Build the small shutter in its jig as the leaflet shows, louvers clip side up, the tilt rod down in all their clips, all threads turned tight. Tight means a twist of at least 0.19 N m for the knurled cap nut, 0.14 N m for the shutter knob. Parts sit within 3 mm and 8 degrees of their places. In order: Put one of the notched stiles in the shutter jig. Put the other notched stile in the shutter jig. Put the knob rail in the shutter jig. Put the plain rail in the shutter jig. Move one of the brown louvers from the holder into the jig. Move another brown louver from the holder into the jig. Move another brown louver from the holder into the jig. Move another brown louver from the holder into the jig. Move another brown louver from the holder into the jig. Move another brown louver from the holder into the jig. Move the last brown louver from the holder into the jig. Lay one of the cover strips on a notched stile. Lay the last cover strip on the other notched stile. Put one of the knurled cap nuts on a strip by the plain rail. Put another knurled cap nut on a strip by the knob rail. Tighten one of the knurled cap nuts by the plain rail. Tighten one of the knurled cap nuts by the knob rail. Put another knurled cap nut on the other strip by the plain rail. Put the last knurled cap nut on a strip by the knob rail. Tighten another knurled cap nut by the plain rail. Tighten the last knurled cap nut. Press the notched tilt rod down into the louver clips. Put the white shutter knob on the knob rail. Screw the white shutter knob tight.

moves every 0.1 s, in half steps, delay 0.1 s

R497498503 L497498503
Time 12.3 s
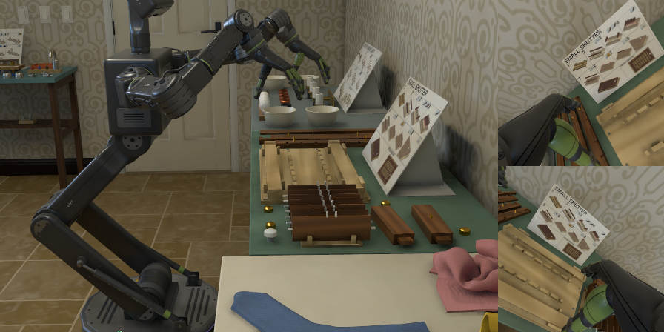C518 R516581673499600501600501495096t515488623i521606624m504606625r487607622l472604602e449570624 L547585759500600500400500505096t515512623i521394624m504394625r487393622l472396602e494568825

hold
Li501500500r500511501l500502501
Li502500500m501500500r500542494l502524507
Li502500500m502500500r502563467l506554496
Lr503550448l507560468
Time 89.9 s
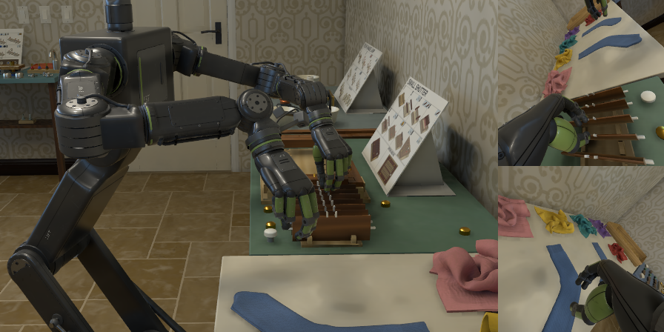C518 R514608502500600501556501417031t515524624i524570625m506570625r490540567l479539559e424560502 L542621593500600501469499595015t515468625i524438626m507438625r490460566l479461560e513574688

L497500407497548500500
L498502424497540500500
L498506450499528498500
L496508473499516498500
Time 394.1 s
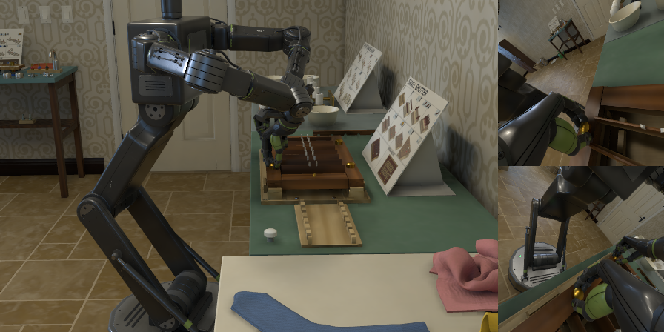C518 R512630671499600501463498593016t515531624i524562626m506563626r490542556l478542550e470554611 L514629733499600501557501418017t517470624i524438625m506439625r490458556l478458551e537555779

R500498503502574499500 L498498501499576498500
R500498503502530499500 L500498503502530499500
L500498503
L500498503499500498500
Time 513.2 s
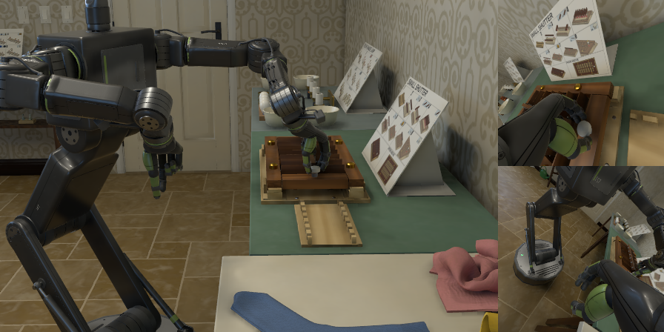C518 R446608559500600500498500600026t515526624i523568626m507567625r490541566l479539560e377548543 L541626650500600499427499432032t515477624i523430626m506430626r490459566l478461559e507557705

L500500500
hold
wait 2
Lt500495500i500506500m500506500
hold
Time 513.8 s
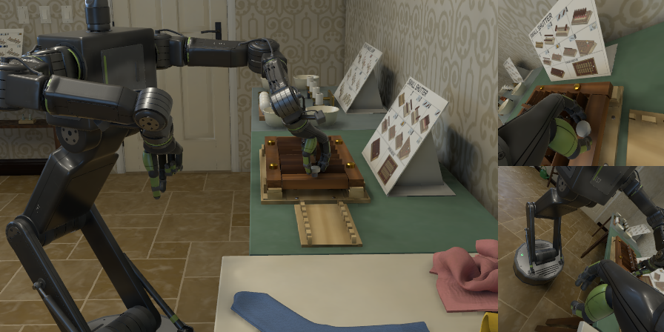C518 R446608559500600501498499600026t515526624i523568626m507567625r490541566l479539560e377548543 L541626649500600499427499432032t515477624i523431626m507430626r490459566l478461560e507557705

Li500506500m500506500
Lt499500500i500501500m500501500
Lt500491498i500505499m500505498r500500499l501500499
Lt501482495i499508497m499509496r500500497l501500497
Lt502476492i498511496m499511495
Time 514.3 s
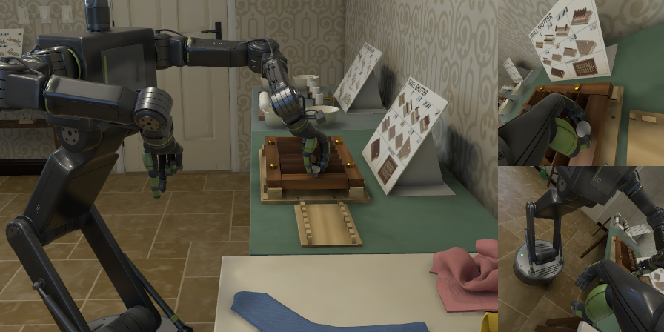C518 R446608559500600501498499600026t515526624i523568626m507567625r490541566l479539560e377548543 L541626649500600499427499432024t515474624i524436626m507434626r490459565l479461559e507557705

Lr500500497l501500497
L500496503500526500500i498511497m500512496r500500497l501500497e503486513
L500494503500572500500t502478493
L498494504500602500500i499512496r500500497l500500498
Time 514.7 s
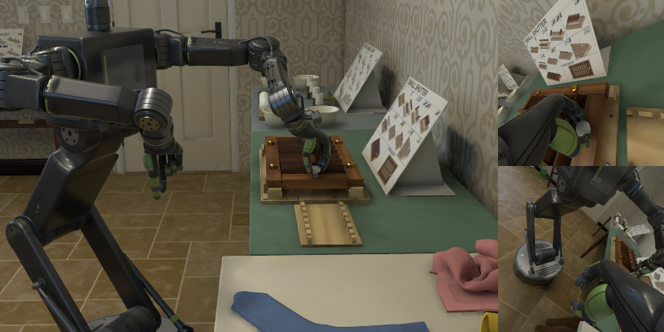C518 R446609559500600501498499600026t515526624i523568626m507567625r490541566l479539560e377548543 L541626649500600499412500452022t516472624i523436626m506435626r490460561l479461555e508555710

L498496504498612501500e500484595
L497496503498590501500r500499497l500499498
L497494503499544498500
hold
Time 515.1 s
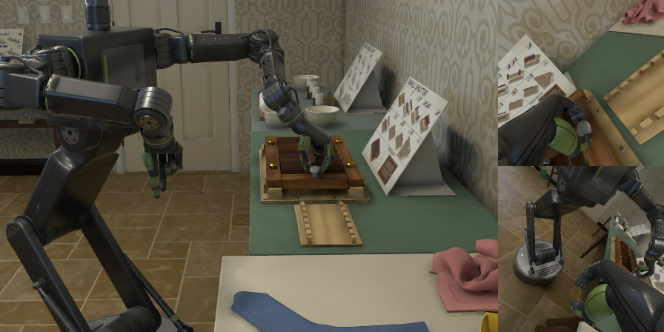C518 R446608560500600500498500600026t515526624i523568626m507567625r490541566l479539560e377548543 L540626649499600500401499510022t517473624i524436625m506436626r490459558l479460553e507552724

L498494501500502500500t499477493r499499499l500499499
hold
hold
L500496503498532501500r500499499l500499499
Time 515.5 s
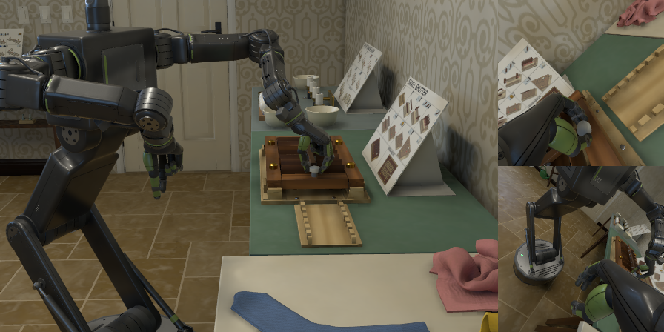C518 R446608559500600501498499600026t515526624i523568626m507567625r490541566l479539560e377548543 L540626649499600500401499512022t517473624i524436625m506436626r490458557l479459552e507552725

L500496503500566500500e492492545
L498496504499580498500
L497496503498580501500t496477492m500510495
L498496501498572501500e493486526
